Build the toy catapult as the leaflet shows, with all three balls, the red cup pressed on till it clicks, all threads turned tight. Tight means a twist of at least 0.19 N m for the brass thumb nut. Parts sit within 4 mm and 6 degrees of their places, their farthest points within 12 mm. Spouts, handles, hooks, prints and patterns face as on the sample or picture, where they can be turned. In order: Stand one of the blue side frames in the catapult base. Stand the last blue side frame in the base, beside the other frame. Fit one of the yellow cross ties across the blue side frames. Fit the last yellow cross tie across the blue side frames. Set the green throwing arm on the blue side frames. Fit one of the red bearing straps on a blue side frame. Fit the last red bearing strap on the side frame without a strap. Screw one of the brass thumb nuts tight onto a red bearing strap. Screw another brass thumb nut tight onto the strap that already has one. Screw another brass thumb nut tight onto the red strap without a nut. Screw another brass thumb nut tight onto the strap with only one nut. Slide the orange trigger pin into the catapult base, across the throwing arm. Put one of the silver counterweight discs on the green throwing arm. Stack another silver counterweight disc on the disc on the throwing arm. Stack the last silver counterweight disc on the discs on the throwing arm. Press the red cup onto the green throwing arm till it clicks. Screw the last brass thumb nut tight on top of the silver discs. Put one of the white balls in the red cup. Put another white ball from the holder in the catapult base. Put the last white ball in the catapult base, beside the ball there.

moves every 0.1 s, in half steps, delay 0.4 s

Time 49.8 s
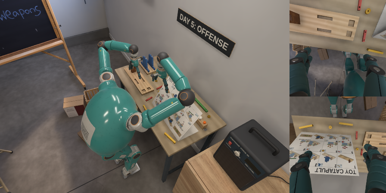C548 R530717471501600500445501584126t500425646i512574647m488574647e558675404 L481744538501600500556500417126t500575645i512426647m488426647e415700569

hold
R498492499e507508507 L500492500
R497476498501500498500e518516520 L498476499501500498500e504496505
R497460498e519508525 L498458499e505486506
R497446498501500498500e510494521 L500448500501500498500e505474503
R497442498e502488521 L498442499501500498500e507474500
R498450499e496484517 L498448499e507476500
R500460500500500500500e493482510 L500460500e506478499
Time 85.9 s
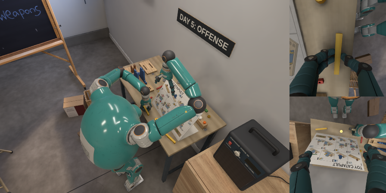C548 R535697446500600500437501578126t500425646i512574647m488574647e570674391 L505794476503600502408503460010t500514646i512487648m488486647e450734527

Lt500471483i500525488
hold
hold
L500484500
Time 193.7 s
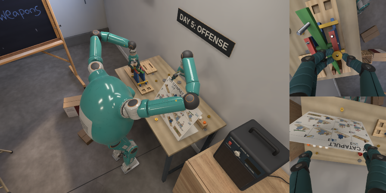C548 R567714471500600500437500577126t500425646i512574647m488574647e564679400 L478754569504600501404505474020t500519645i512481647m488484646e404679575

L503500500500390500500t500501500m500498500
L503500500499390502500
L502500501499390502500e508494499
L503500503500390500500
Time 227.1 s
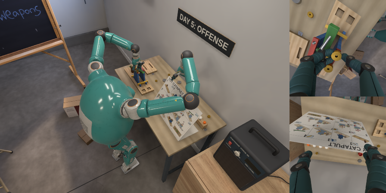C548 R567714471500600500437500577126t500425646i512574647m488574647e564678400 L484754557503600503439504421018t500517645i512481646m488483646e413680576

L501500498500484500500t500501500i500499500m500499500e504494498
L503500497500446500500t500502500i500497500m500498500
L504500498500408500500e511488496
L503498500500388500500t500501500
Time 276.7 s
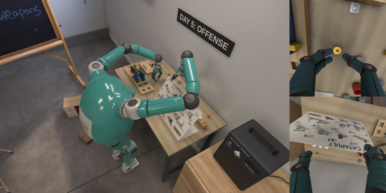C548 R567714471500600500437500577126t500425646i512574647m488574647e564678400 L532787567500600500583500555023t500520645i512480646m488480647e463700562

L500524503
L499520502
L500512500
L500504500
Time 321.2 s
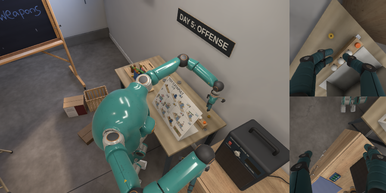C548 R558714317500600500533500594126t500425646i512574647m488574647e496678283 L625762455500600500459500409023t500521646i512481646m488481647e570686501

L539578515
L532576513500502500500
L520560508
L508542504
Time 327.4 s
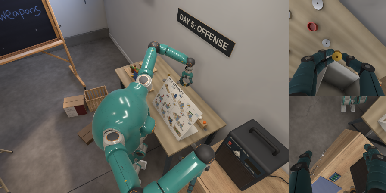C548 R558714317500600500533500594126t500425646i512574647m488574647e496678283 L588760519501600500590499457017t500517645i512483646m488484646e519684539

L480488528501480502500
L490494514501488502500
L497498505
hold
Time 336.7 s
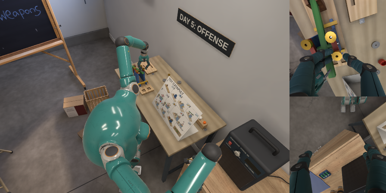C548 R564714319500600500513500599126t500425646i512574647m488574647e511678272 L499754565497600501599503513025t500522646i512480647m488479646e464658512

L500502498500558500500t500490496i500508497m500508497
L500502498500592500500t500490496i500509497
L500502498500608500500t500493498i500508498m500505499
L498500498500612502500t500495499i500507499m500503500e466520504
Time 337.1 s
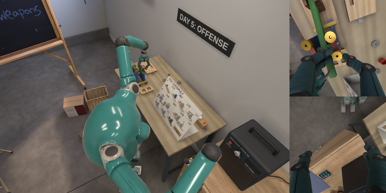C548 R564714319500600500513500599126t500425646i512574647m488574647e511679272 L499754565497600501600503508021t500519645i512482647m488480647e463658512

L498500496500612502500
L498500498500612500500i500507498m500503499
L498502498498610500500m500504498e488504499
L498502498498604500500e506488495
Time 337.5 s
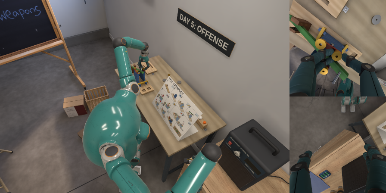C548 R564714319500600500513500599126t500425646i512574647m488574647e511679272 L499754564498600503583504444017t500517644i512482646m488483646e459660513

L500500498500566500500m500503499
L502500500500524500500t500494498m500504499
Lt500493497i500508497m500505498
Lt500492497i500509497m500506498
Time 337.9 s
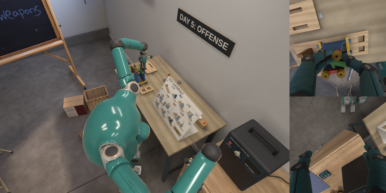C548 R564714319500600500513500599126t500425646i512574647m488574647e511679272 L499754564499600504515504401017t500517645i512482647m488483646e453663513

Lt500495498i500506498m500504499
L500500500500496500500t500499500i500502500m500501500
L500500500500484500500t500501500i500499500m500499500
L502500500500446500500t500502500i500498500m500498500
L502500500500408500500t500502500i500498500m500498500
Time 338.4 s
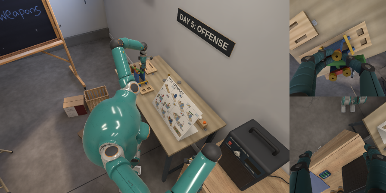C548 R564714319500600500513500599126t500425646i512574647m488574647e511678272 L499754564500600504495504400017t500517645i512482646m488483646e454662513

L502500500500390500500i500498500
L502500502500386500500t500501500
L500500502502386500500
L502500502502386500500
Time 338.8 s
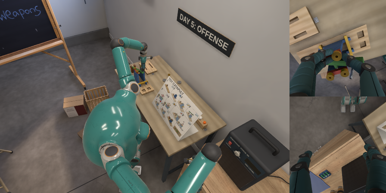C548 R564714319500600500513500599126t500425646i512574647m488574647e511678272 L499754564500600504513504401020t500519645i512481647m488481646e456661512

L500500502500386500500t500501500
L500500504500392500500t500502500
L500500502500434500500
L502500500500478500500
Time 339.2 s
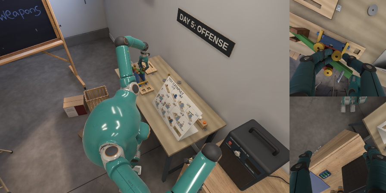C548 R564714319500600500513500599126t500425646i512574647m488574647e511678272 L499754564497600503582504443023t500520645i512479647m488480646e464656511

hold
hold
L500502498500508500500t500497501i500505500m500503501
L500502498500522500500t500496501m500504501
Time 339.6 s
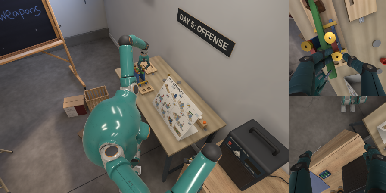C548 R564714319500600500513500599126t500425646i512574647m488574647e511678272 L499754565496600500599503511025t500522645i512479647m488479646e470654510

L500502498500558500500t500498500i500501500m500501500
L500504498500592498500t500498499i500502499m500501499
L500502498500610498500t500495497i500506497m500502498
L500502498500612500500t500491496i500509497m500505498
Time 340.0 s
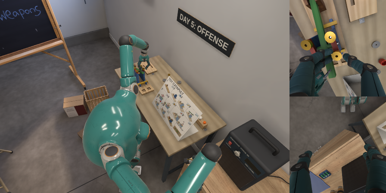C548 R564714319500600500513500599126t500425646i512574647m488574647e511678272 L499754565496600501599504510024t500521645i512480647m488480646e470654510

L500500498500610500500
L498498498500610500500t500495499i500506499m500503500
L498498498500612502500t500496499i500507498e460522506
L498500498500606502500m500504499
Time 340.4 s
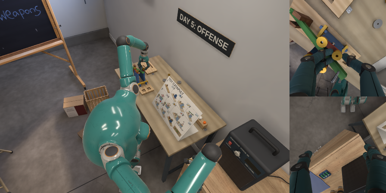C548 R564714319500600500513500599126t500425646i512574647m488574647e511678272 L499754564497600502588503452019t500518645i512481647m488483646e465656511

L498500498498566500500
L500500498498522500500
L502500500500504500500
Lt500495498
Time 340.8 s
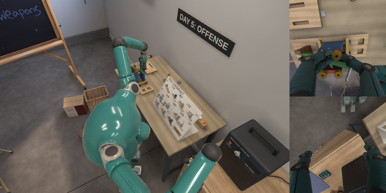C548 R564714319500600500513500599126t500425646i512574647m488574647e511678272 L499754564499600504524505403018t500517645i512482647m488483646e457660512

Lt500494498i500508498m500505499
Lt500493497i500509497m500506498
L500500498500498500500t500496499i500505499m500503499
L502500498500494500500t500499500i500501500m500500499
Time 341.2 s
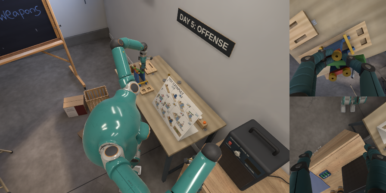C548 R564714319500600500513500599126t500425646i512574647m488574647e511678272 L499754564500600504495504400017t500517645i512482647m488484646e454662513

L502498498500472500500t500502500i500498500m500498500
L502498500500432500500t500502500i500498500m500498500
L502498500500402500500t500502500
L502500502500392500500
L502500502500392500500
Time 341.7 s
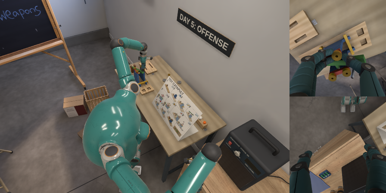C548 R564714319500600500513500599126t500425646i512574647m488574647e511678272 L499754564500600504497504400018t500518645i512482647m488483646e454661512

L502500502502390500500
L500500502502390500500
L500500502500392500500
L500500502500412500500
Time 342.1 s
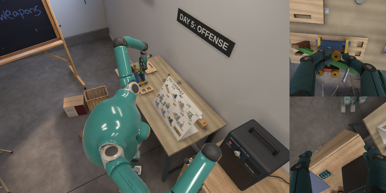C548 R564714319500600500513500599126t500425646i512574647m488574647e511678272 L499754564498600503557504418023t500520645i512480647m488480646e460658512

L500500502502452500500
hold
Lm500501500
hold
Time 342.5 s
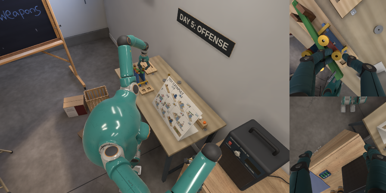C548 R564714319500600500513500599126t500425646i512574647m488574647e511678272 L499754564497600501599504485023t500520645i512479647m488481646e468655511

L500502500500504500500i500501500m500500501
L502502500500512500500t500498500i500504499m500501500
L502502498498534500500t500494498i500506498m500504499
L500502498498570500500t500490497i500509497m500507498
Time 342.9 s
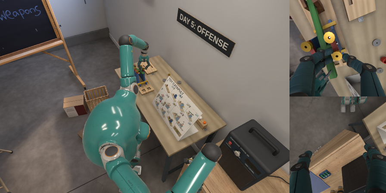C548 R564714319500600500513500599126t500425646i512574647m488574647e511678272 L499754565496600501600503506023t500520645i512479647m488480646e470654510

L500502498500596500500
L500502498500606498500t500495499i500507499m500502500
L498502498500608500500i500507498m500502500
L498500498500606500500m500503499
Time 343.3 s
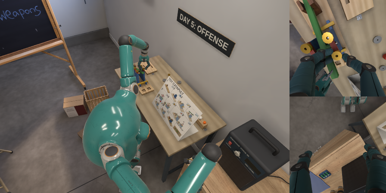C548 R564714319500600500513500599126t500425646i512574647m488574647e511678272 L499754564496600501600504493020t500518645i512481647m488482646e469654511

L498500498498608500500t500494498i500508498m500504499
L498502498498606500500t500493497i500509497m500505498e462524506
L498502498500586500500
L500500498500546500500t500492497i500510497m500506498
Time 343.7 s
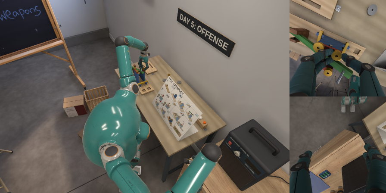C548 R564714319500600500513500599126t500425646i512574647m488574647e511678272 L499754564498600504568504427018t500517645i512481647m488483646e462657511

hold
hold
L502502500500496500500t500494498i500508498m500505499
L502500500500484500500t500498499i500503499m500502499
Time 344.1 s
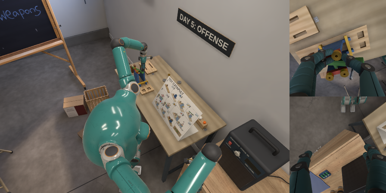C548 R564714319500600500513500599126t500425646i512574647m488574647e511679272 L498754564500600504501504400017t500516644i512481646m488483645e455661512

L502500500500448500500t500501500i500499500m500499500
L502500500500412500500t500502500i500498500m500498500
L502500500500394500500
L502500500500390500500
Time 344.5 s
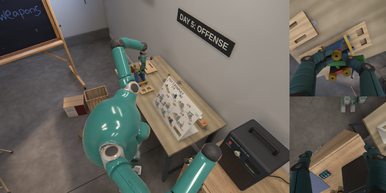C548 R564714319500600500513500599126t500425646i512574647m488574647e511678272 L499754564500600504496504400017t500516644i512482646m488483645e455661512

L502500502500390500500
L502500502502392500500
L500500502502390500500
L500500502500398500500e526494497
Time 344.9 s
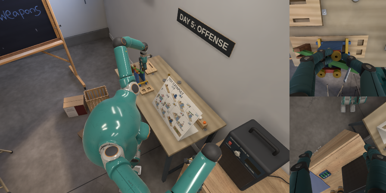C548 R564714319500600500513500599126t500425646i512574647m488574647e511678272 L499754564498600504549504413021t500518644i512480647m488480646e460658511

L500500502500436500500
hold
hold
hold
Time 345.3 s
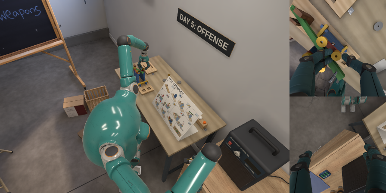C548 R564714319500600500513500599126t500425646i512574647m488574647e511678272 L499754564497600502597504477022t500518644i512479647m488480646e468655510

L500500500500508500500t500499501i500504500m500503501
L500500500500522500500
L500502498500556500500i500504500m500503501
L500504498500588500500t500498499i500502499m500500499
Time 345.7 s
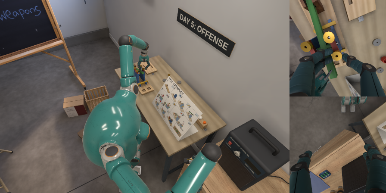C548 R564714319500600500513500599126t500425646i512574647m488574647e511679272 L499754565496600501600504505022t500519644i512479647m488480646e470654510

L500504498500604500500t500494498i500505498m500501499
L500502498498606500500t500490496i500509497m500504498
L500500498498606500500t500493497i500507497m500504499
L498500498500606500500t500495498i500508498
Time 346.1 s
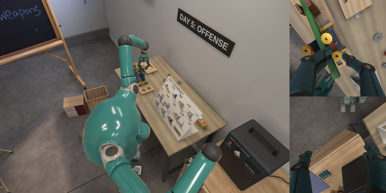C548 R564714319500600500513500599126t500425646i512574647m488574647e511679272 L499754564496600502599504484020t500519646i512481647m488483646e468655510

L498498498500606500500
L498498498500600500500
L500500500500564500500
L500500500
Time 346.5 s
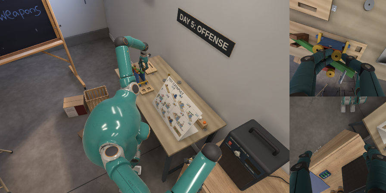C548 R564714319500600500513500599126t500425646i512574647m488574647e511679272 L499754564498600503559504419017t500516644i512481647m488483646e461658511

hold
hold
L500500500500496500500t500497499i500504499m500502500
L500500500500486500500t500499500i500501500m500501500
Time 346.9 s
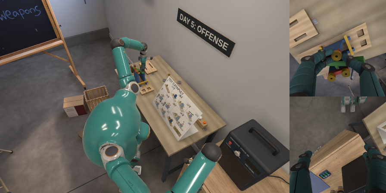C548 R564714319500600500513500599126t500425646i512574647m488574647e511679272 L499754564500600505496505400017t500517644i512481647m488483646e455661512

L502498500500448500500t500502500i500498500m500499500
L504498500500412500500t500502500i500498500m500498500e524486497
L502498500500394500500
L502500500500390500500
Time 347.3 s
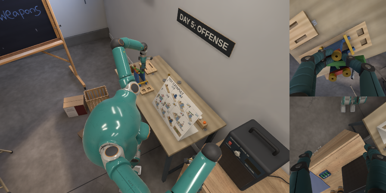C548 R564714319500600500513500599126t500425646i512574647m488574647e511679272 L499754564500600505496505400018t500517645i512481647m488483646e455661512

L500500502500390500500
L502500502500390498500
L500500502502390500500
L500500502502398500500t500502500
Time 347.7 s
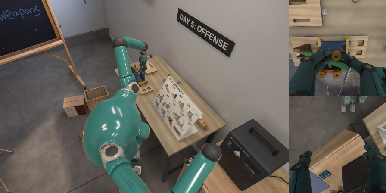C548 R564714319500600500513500599126t500425646i512574647m488574647e511679272 L499754564498600504549504413022t500519645i512480647m488480646e460658511

L500500502500436500500
Lt500501500
hold
hold
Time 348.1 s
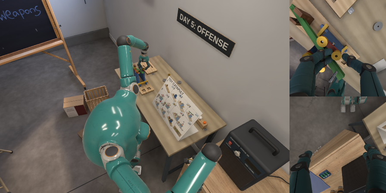C548 R564714319500600500513500599126t500425646i512574647m488574647e511679272 L499754564497600502597504477022t500519645i512479647m488480646e468655510

L500502498500508500500t500501500i500502499
L502502498500522500500t500497500i500505499m500503500
L502502500500556500500t500493498i500507498m500505499
L500502498500588500500t500490497i500509497m500507498
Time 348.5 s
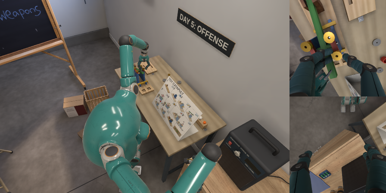C548 R564714319500600500513500599126t500425646i512574647m488574647e511679272 L499754565497600501600503506024t500521645i512479647m488479646e470654510

L498502498500604500500t500494498i500507498m500504499
L498502498500606500500t500494498i500508497
L500500498498608500500t500497499i500506498m500501500
L500500498498608500500e458520507
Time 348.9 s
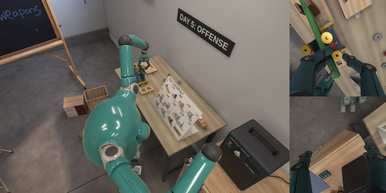C548 R564714319500600500513500599126t500425646i512574647m488574647e511679272 L499754564496600501599504485020t500519645i512481646m488482646e469655510

L498500498500608500500t500496499i500507498
L498502498500600500500t500495498i500508497m500502499
L500502498498562500500t500494498i500509497m500503499
Lt500495498
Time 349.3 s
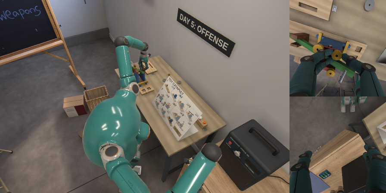C548 R564714319500600500513500599126t500425646i512574647m488574647e511679272 L499754564498600504559504419018t500517644i512481646m488484645e462657511

L502500500500502500500t500494498
hold
Lt500493498i500510497m500505499
Lt500496499i500506499m500503500
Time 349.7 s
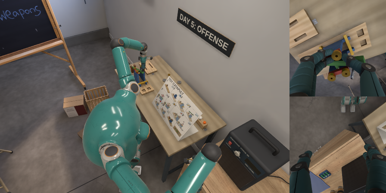C548 R564714319500600500513500599126t500425646i512574647m488574647e511678272 L499754564500600504496504400018t500517644i512481646m488483645e455661512

L502500498500496500500t500499500i500501500m500501500
L502500498500476500500t500501500i500499500m500499500
L502500500500438500500t500501500m500499500
L502500500500408500500
L502500500500398500500
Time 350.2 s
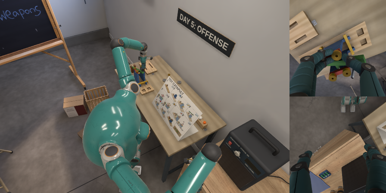C548 R564714319500600500513500599126t500425646i512574647m488574647e511678272 L499754564500600504495504400017t500517644i512481646m488483646e455661512

L502500502500396500500m500502499
L502500502502394500500
L500500502502394500500
L500500502500396498500m500502499e526492497
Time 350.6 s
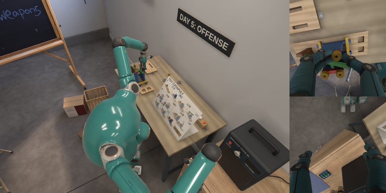C548 R564714319500600500513500599126t500425646i512574647m488574647e511678272 L499754564499600504535504406021t500518645i512480646m488480646e459659512

L500500502500412498500m500502499
L500500502500450500500
hold
hold
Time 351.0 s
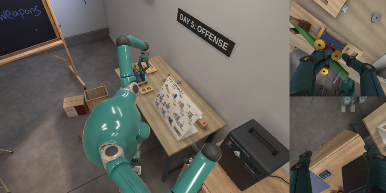C548 R564714319500600500513500599126t500425646i512574647m488574647e511678272 L499754564497600502591504459021t500518644i512480646m488481646e466655511

L500500498500508500500t500502501i500502500m500498501
L500500498500522500500t500500501i500501500m500499501
L500502498500554500500t500496499i500504499m500502500
L500502498500586500500t500493497i500505498m500503499
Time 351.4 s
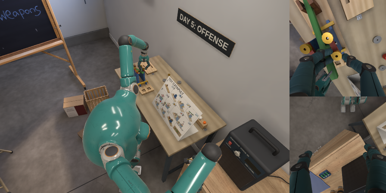C548 R564714319500600500513500599126t500425646i512574647m488574647e511678272 L499754565497600501600503499021t500518644i512480646m488482645e469655511

L498502498500600500500t500497499i500503499m500501500
L498500498500602500500t500497499i500505499m500502500
L498500498500602500500t500496499i500506499
L500500498500602500500t500495498i500507498m500504499
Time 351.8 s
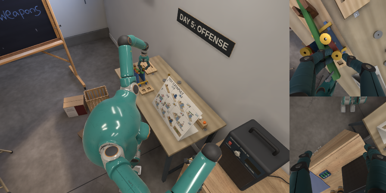C548 R564714319500600500513500599126t500425646i512574647m488574647e511678272 L499754564497600502598503479020t500519645i512480647m488482646e468655511

L500500498500602502500t500495499
L498500498498596502500
L500500498498562500500
L500500500500522500500t500494498i500508498m500505499
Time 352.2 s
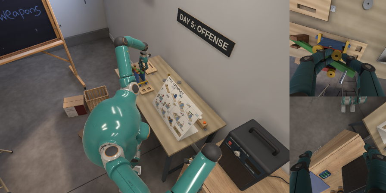C548 R564714319500600500513500599126t500425646i512574647m488574647e511678272 L499754564498600504557504418018t500517644i512481646m488483646e461658511

Lt500493497
Lt500494498m500504499
Lt500497499i500505499m500502499
L502500498500496500500t500499500i500502500m500501500
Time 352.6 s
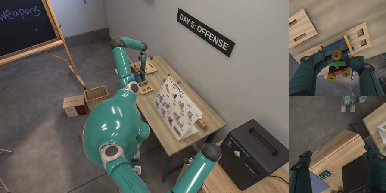C548 R564714319500600500513500599126t500425646i512574647m488574647e511678272 L499754564500600504496504400017t500516645i512481646m488483646e455661512

L502500498500486500500t500501500i500499500m500499500
L502500500500452500500t500502500i500498500m500498500e508496499
L502498500500416498500t500502500
L502498502500398498500
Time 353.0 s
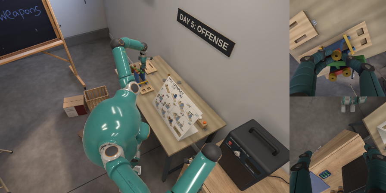C548 R564714319500600500513500599126t500425646i512574647m488574647e511678272 L499754564500600504495504400017t500516645i512481647m488483646e455661512

L502500502500396500500t500501500
L502500502500394500500i500501500
L500500502502394500500
L500500502500396500500
